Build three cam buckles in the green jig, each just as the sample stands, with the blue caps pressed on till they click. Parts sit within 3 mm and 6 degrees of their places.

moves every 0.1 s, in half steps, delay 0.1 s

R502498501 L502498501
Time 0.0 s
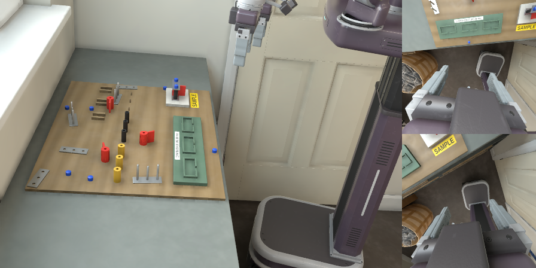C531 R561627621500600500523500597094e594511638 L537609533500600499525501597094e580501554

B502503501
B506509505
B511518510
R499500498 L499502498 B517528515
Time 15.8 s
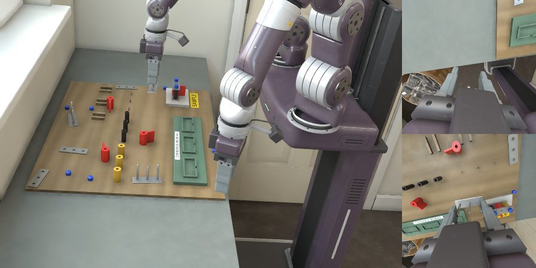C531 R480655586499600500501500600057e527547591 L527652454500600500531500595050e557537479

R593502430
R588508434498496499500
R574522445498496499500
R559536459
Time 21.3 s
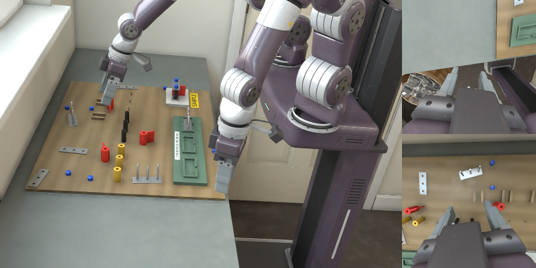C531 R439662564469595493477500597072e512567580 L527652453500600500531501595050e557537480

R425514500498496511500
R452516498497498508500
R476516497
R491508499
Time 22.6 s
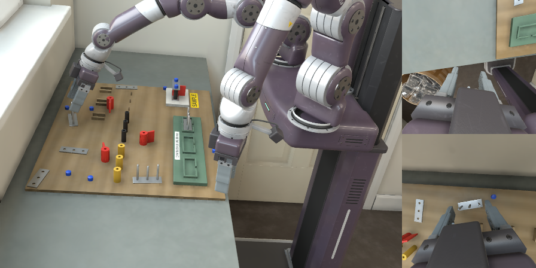C531 R418670563461592489472499596072e503590581 L527651454500600500531500595050e557537480

R499516502
R502504501499500502500
hold
R502498501
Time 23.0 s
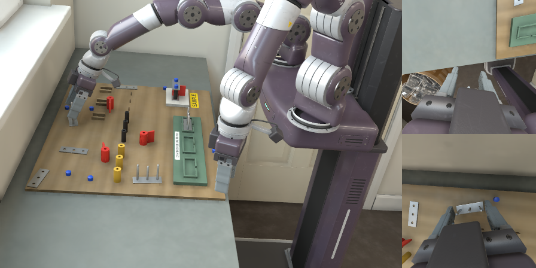C531 R417675563461592489471500596072e502595581 L527651454500600500531500595050e557537480

hold
R502498501500500500460
R502498501500500500460
R503498502500500500460
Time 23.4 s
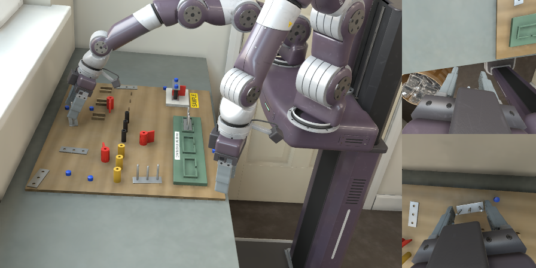C531 R417675562461591489471500596068e502595581 L527652454500600500531500595050e557537480

R503498502500500500490
R502498501500500500490
R502498501500500500490
hold
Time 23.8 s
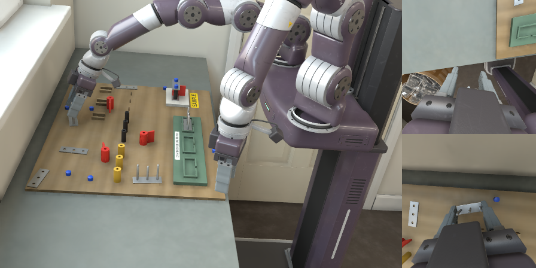C531 R417675562461592489471500596057e502595581 L527652454500600500531500595050e557537480

hold
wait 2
R502482501
R503460502
R506430501
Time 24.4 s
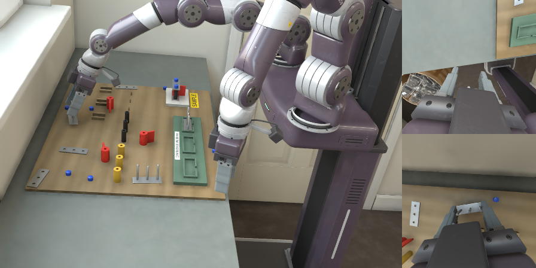C531 R417673562461592489471500596057e502594581 L527652454500600500531500595050e557537480

R515410498500502500500
R548418487500504500500
R583442476500506500500
R603466470501506498500
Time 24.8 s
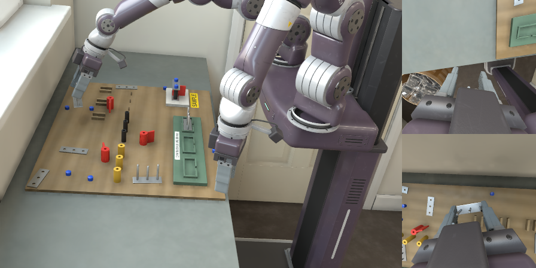C531 R424656560460591489473500596057e506577580 L527652454500600500531500595050e557537480

R612486468499508497500
R613496469499510497500
R615498470499510497500
R613498469499510497500
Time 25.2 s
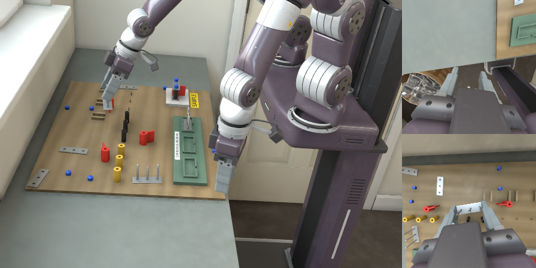C531 R448654553460591492480500598057e520558576 L527652453500600500531500595050e557537480

R614500467501510498500
R617500467501510498500
R616498468499510497500
R616500468499508497500
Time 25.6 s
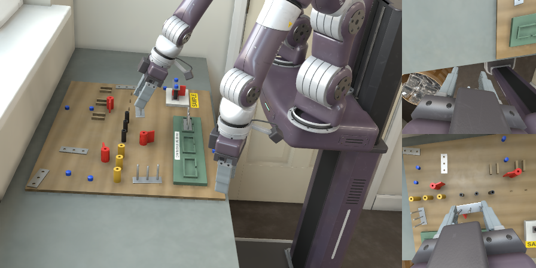C531 R472653546459591495487499599057e534550571 L527652453500600500531500595050e557537480

R615502470499508497500
R609506471499508497500e559492485
R602516472501508498500
R582532478
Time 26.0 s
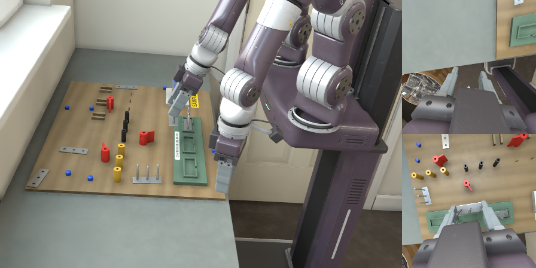C531 R496654538459591498494500600057e549547569 L527652454500600500531500595050e557537480

R558546486499504497500
R532550494
R513546498
R503532502
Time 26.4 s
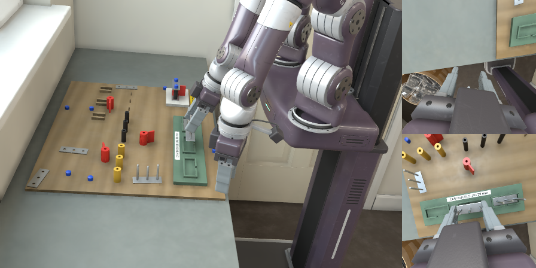C531 R507664535460592499496499600057e554553565 L527651453500600500531500595050e557537480

R502518504
hold
R502500501
hold
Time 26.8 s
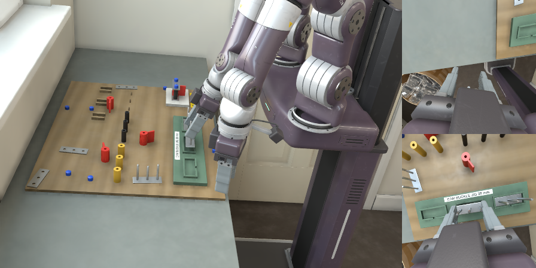C531 R507668535460592499496500600057e553557564 L527651453500600500531500595050e557537480

hold
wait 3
R499506502499498502500
R497512501498498503500
R500510500
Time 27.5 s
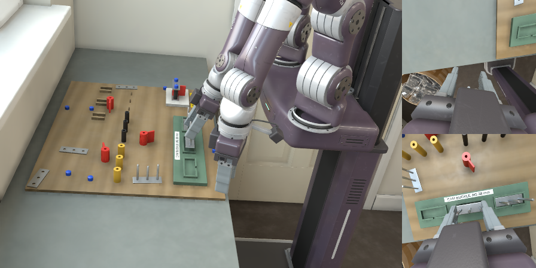C531 R507669535460592498495500600057e553558564 L527652453500600500531500595050e557537480

R502508501
R502504501
hold
hold
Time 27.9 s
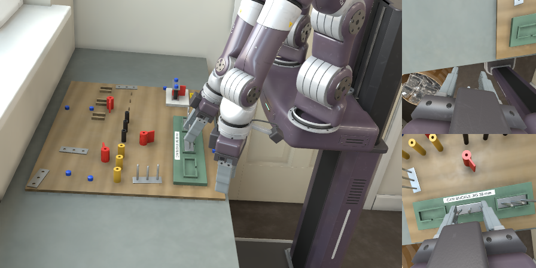C531 R506671535459591498495500600057e553560564 L527652453500600500531500595050e557537480

R501504503
R501508503
hold
hold
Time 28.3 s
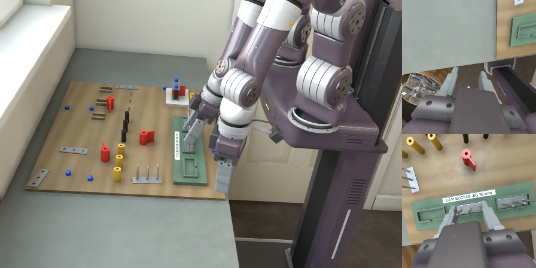C531 R506673535459591498495500600057e553561564 L527652453500600500531500595050e557537480

R502500501500500500511
hold
hold
R501498503
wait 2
R502482501 L490502513500504500522
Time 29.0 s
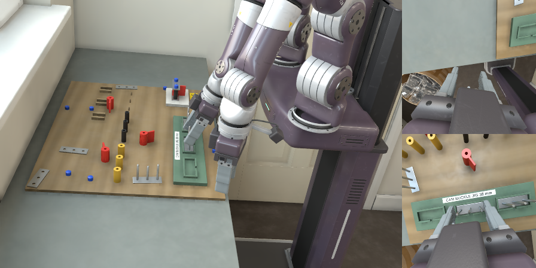C531 R506673535459591498495500600068e553561564 L527652453500600500531500595050e557537480

R501464506 L474506526500512500500
R505448522499500490500 L454510544500528500500
R510440544500500477500 L438514558502542501500
R513458569502500466500 L432518564502550501500
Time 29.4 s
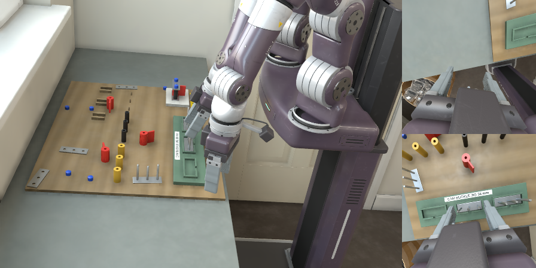C531 R507666537462592497495501600068e553554566 L521653459500600500542500591072e553539481

R516484588504502460500 L434518561502554501500
R519492599503500462500 L432518561502560501500
R521492607503500464500 L427518568501566503500
R521490614503496476500 L428516571501566503500
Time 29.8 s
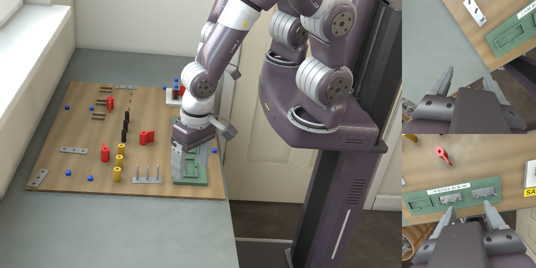C531 R511660555488599499495501600068e543540572 L506658472501600500575499566072e542543486

R518490615501492491500 L428516571502562501500
R517490614501488498500 L432516564502552501500
R514488614503486499500 L440516555501538503500
R514490614503484499500 L456512541501524503500
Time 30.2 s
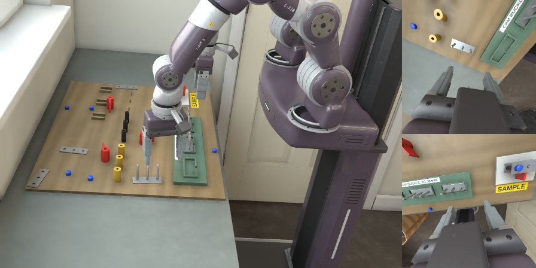C531 R514658580499600498489502599068e542537587 L490662487502600500597499526072e531550493

R516490615503482499500 L471506527502512501500
R517490614503482499500 L487502513502504501500
R516490615503482499500
R514490614503482499500 L500498500501500503500
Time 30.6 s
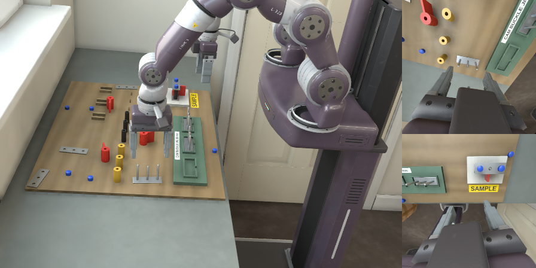C531 R517656605499600498476502597068e546535601 L482664493501600500599499514072e526554497

R513490612503484499500
R512490599504488500500 L503498499
R511492585504492500500
R510494563503494499500
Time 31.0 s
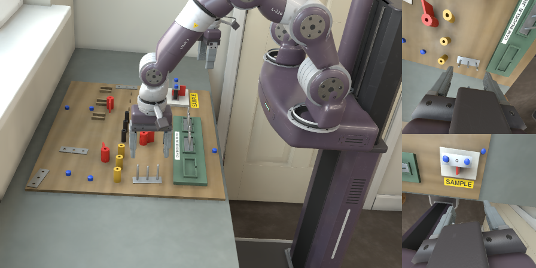C531 R520653628499600498465501594068e549535613 L482664494500600500599500514072e527554497

R506496539
R505498519
R503498507
hold
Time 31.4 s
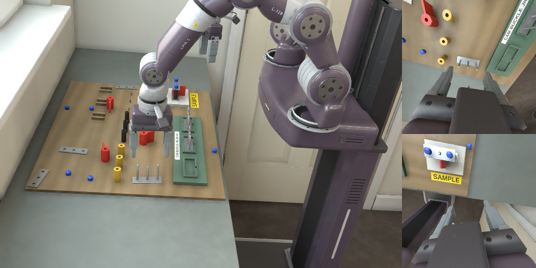C531 R521653638499600499463501593068e550536617 L482664494500600500599500514072e527554497

hold
hold
hold
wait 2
R501500498
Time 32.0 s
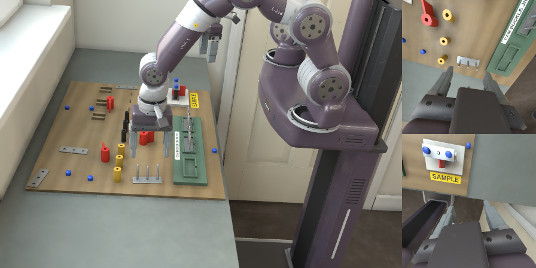C531 R521653638500600500463500593068e550536617 L482664494500600500599500514072e527554497

hold
hold
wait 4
L500514500
L498532499500502500500
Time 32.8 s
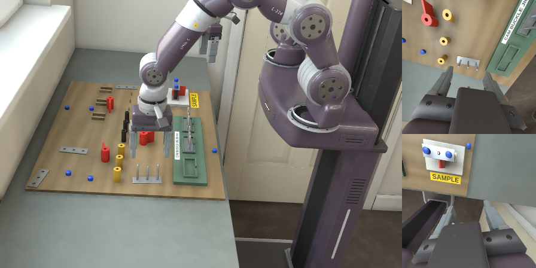C531 R521653638500600500463500593068e550536617 L482664493500600500599500514072e527554497

R501498498 L498546499
L501548498
L501536498
L501522498
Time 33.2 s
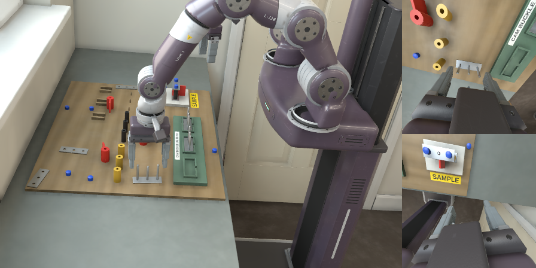C531 R521653638500600500463500593068e550536617 L482673493501600500599499513072e522560497

L503510499
R503498499
hold
hold
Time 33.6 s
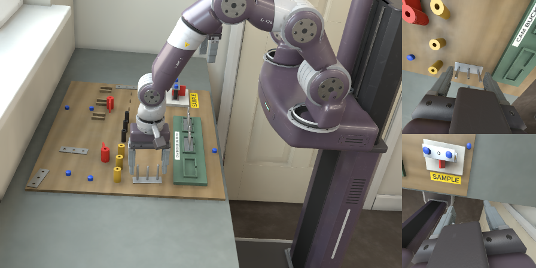C531 R521653638500600500463500593068e550536617 L482677493500600500599500513072e521562496

L500498500500500500460
L500498500500500500460
L503498499500500500460
L503498499500500500490
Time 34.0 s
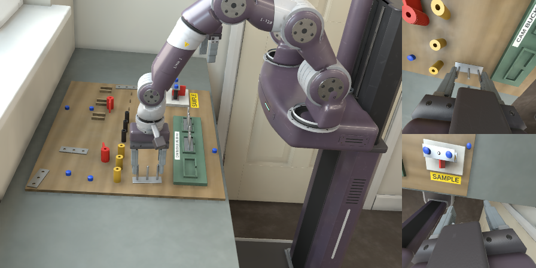C531 R521653638500600500463500593068e550536617 L482676494501600500599499514057e521562496

L503498499500500500490
L501498498500500500490
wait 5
L502484501
L502464501
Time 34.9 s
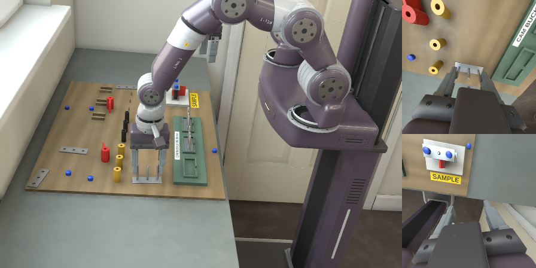C531 R521653638500600500463500593068e550536617 L482676493501600500599499514057e521562496

L503436499500496500500
L506416501500488500500
L523422509500462500500
L541436518500434500500
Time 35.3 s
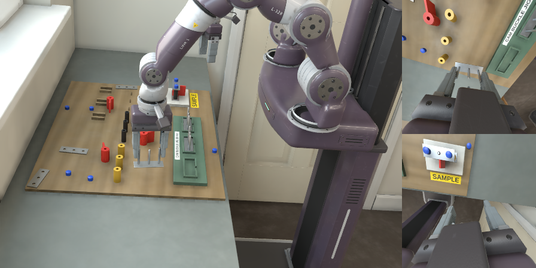C531 R521653638500600500463500593068e550536617 L483662494500600500598500522057e527554497

L552460523501422498500
L557480526501418498500
L557492526501416498500
L558498524501416498500
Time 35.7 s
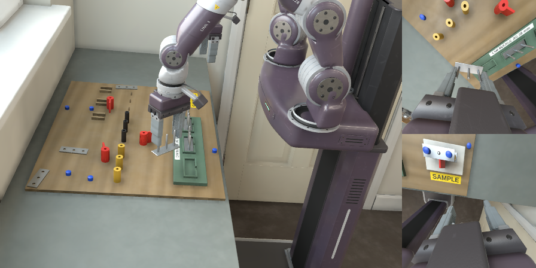C531 R521653638500600500463500593068e550536617 L494654499499600500568501573057e537544500

L558506524501420498500
L556514523501426498500
L548526521501438498500
L537534516501450498500
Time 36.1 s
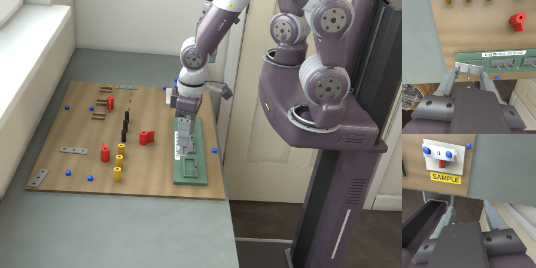C531 R521653638500600500463500593068e550536617 L506657505500600500516500599057e543541503

L523538509500470500500
L511538502500488500500
L503528499500496500500
L503516499
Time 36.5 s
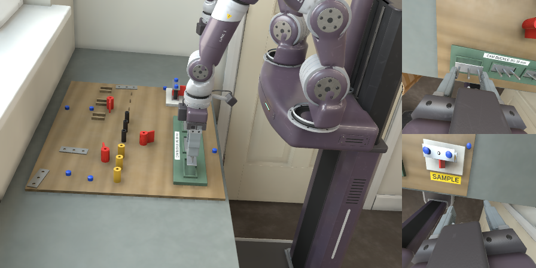C531 R521653638500600500463500593068e550536617 L510666507500600500496500600057e540545504

L503506499
hold
hold
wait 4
L501504498
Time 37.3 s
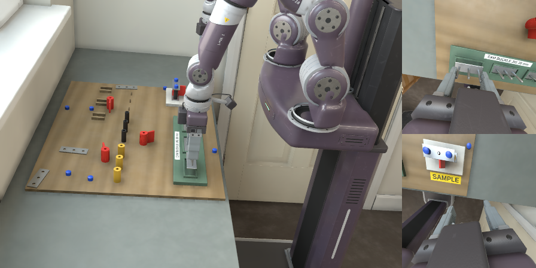C531 R521653638500600500463500593068e550536617 L510667507500600500496500600057e538547504

L501512498502500501500
L499518497
L499520497
L501516498
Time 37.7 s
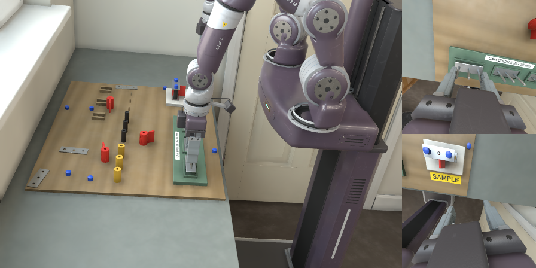C531 R521653638500600500463500593068e550536617 L509670506500600500496500600057e536549504

L503508499
L503502499
hold
hold
L503502499
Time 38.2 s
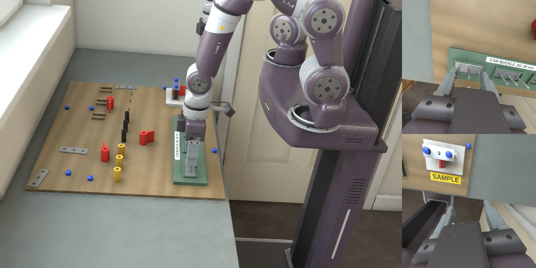C531 R521653638500600500463500593068e550536617 L509672506500600500496500600057e534551504

L503506499
L501504498
hold
hold
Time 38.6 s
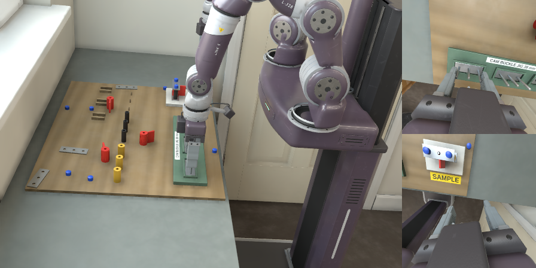C531 R521653638500600500463500593068e550536617 L509674506500600500496500600057e534551504

L503500499502500501511
hold
hold
hold
